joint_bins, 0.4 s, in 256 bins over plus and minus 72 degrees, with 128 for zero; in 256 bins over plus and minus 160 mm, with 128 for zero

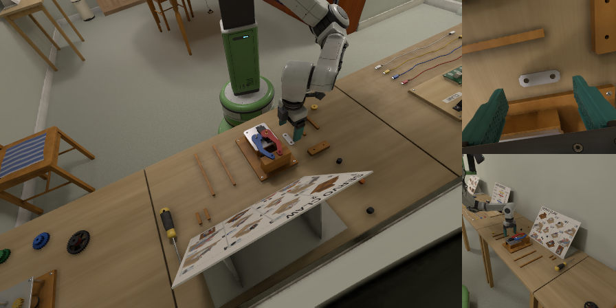R joints -83 52 100 113 -52 -97 42, 665 81 58, 0 0 -100, 95 30 -1, 80. Torso joints 500. Base. Camera 1150 -99 648, -58 -6 -81, 11 98 -15

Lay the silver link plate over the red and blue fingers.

128 127 129 127 129 129 128 218 128 128 128 128
